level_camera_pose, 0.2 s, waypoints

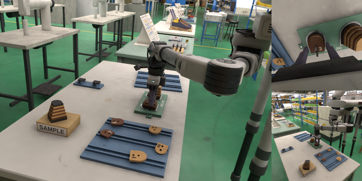R 109 443 954, 0 100 0, 24 0 97, 59. Base. Camera 494, 3 39 92, 100 -8 0
R527611489500600500524500597059 B500500500

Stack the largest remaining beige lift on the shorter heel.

R527607488500600500524500597064
